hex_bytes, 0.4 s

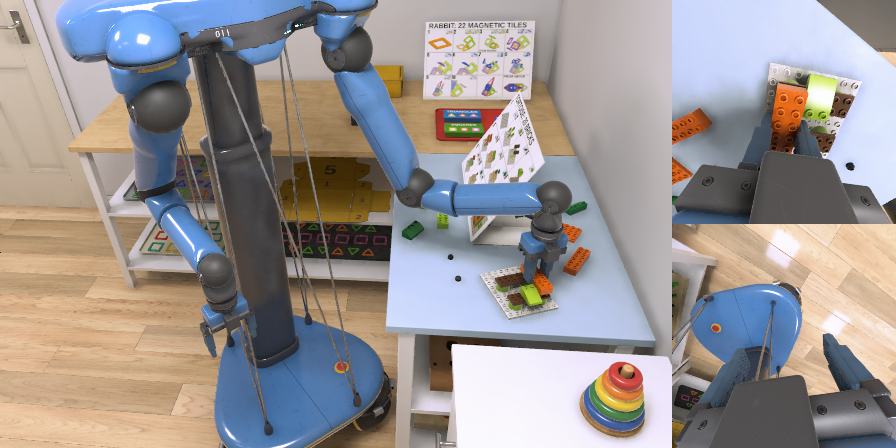R -299 1021 907, 0 100 0, -83 0 -55, 94. L 434 935 1003, 0 100 0, -97 0 -24, 30. Base. Camera 1756, -3 60 80, 100 5 0

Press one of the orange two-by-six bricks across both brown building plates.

8008008008008008000007F08088D27D97F4800FFF800800800
